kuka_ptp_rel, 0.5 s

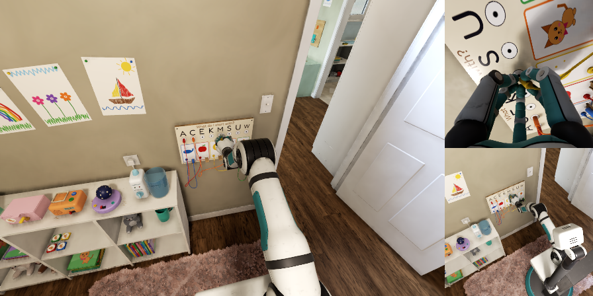R joints 1 63 79 -2 -45 -107, 924 -16 979, 99 0 -11, -3 95 -30, 15, tips 0 -14 146, 19 -8 145, 13 20 145, -2 9 146, -8 -3 145. Torso joints 703. Base. Head -12 40. Camera 25 169 1668, 75 -16 -64, -21 -98 0

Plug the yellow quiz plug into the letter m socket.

PTP_REL {A1 -0.05, A2 -3.56, A3 -2.16, A4 -0.75, A5 15.85, A6 0.84}
GRIP(0.6)
